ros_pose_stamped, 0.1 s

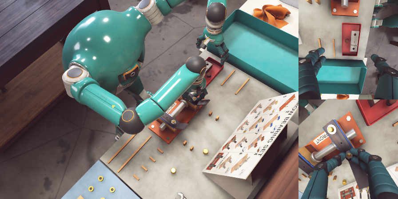R 468 48 101, -1 0 -100, 53 85 0, 11, tips 0 -14 146, 12 12 147, -12 15 147. L 421 236 175, -1 0 -100, -100 4 1, 115, tips 0 66 145, 12 -65 147, -12 -65 147. Base. Camera 816 -483 1209, -39 32 -86, 76 64 -11
right_pose: {position: {x: 0.4682, y: 0.0477, z: 0.1006}, orientation: {x: -0.276, y: -0.961, z: 0.000, w: 0.005}}
right_gripper: {position: 0.0105}
right_thumb: {thumb_x: 0.0000, thumb_y: -0.0142, thumb_z: 0.1463}
right_index: {index_x: 0.0115, index_y: 0.0123, index_z: 0.1473}
right_middle: {middle_x: -0.0115, middle_y: 0.0146, middle_z: 0.1472}
left_pose: {position: {x: 0.4206, y: 0.2364, z: 0.1752}, orientation: {x: 0.693, y: -0.721, z: -0.003, w: 0.001}}
left_gripper: {position: 0.1148}
left_thumb: {thumb_x: 0.0000, thumb_y: 0.0664, thumb_z: 0.1452}
left_index: {index_x: 0.0115, index_y: -0.0654, index_z: 0.1465}
left_middle: {middle_x: -0.0115, middle_y: -0.0654, middle_z: 0.1468}
base: {forward: 0.0000, left: 0.0000, turn_left: 0.000}

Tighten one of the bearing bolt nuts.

right_pose: {position: {x: 0.4683, y: 0.0477, z: 0.1006}, orientation: {x: -0.371, y: -0.929, z: 0.000, w: 0.005}}
right_gripper: {position: 0.0000}
right_thumb: {thumb_x: 0.0000, thumb_y: -0.0072, thumb_z: 0.1433}
right_index: {index_x: 0.0115, index_y: 0.0083, index_z: 0.1453}
right_middle: {middle_x: -0.0115, middle_y: 0.0076, middle_z: 0.1452}
left_pose: {position: {x: 0.4207, y: 0.2365, z: 0.1751}, orientation: {x: 0.693, y: -0.721, z: -0.003, w: 0.001}}
left_gripper: {position: 0.1151}
left_thumb: {thumb_x: 0.0000, thumb_y: 0.0668, thumb_z: 0.1452}
left_index: {index_x: 0.0115, index_y: -0.0658, index_z: 0.1464}
left_middle: {middle_x: -0.0115, middle_y: -0.0658, middle_z: 0.1467}
